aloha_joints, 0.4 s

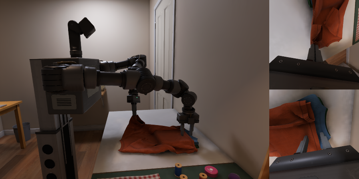R joints 89 -18 -146 26 -54 50 -125, 669 -39 56, -2 4 -100, 99 10 -2, 40. L joints 102 28 -111 138 -54 -12 -8, 365 100 130, 4 -34 -94, -41 -86 29, 2. Torso joints 724. Base. Camera 403 -848 468, -3 98 -18, 100 3 -2
[1.785, 0.480, -1.933, 2.415, -0.935, -0.208, -0.144, 0.02, 1.557, -0.315, -2.556, 0.446, -0.949, 0.877, -2.181, 0.37, 0.724, 0.000, 0.000, 0.000]

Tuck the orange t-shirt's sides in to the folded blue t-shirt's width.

[1.784, 0.481, -1.933, 2.413, -0.934, -0.206, -0.147, 0.00, 1.549, -0.319, -2.577, 0.438, -0.932, 0.891, -2.175, 0.29, 0.724, 0.000, 0.000, 0.000]
